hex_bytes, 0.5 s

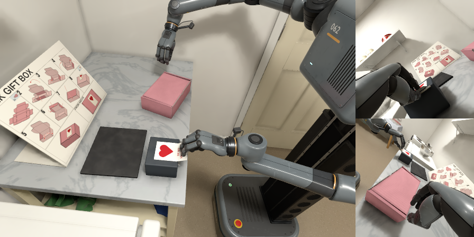R -21 501 903, -2 100 1, -40 0 -92, 20, tips 17 29 124, 25 64 125, 6 65 125, -14 66 121. L 63 554 405, -71 70 5, 70 71 -5, 0, tips 17 -38 124, 24 -54 125, 6 -55 125, -13 -52 121. Base. Camera 646, 4 71 70, 100 -6 0

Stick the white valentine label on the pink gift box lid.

800800800800800800CB4800800800800800800800800800800800800800800800800800800FFF80978A7D17FE8367EA8008217EE800800800800800800
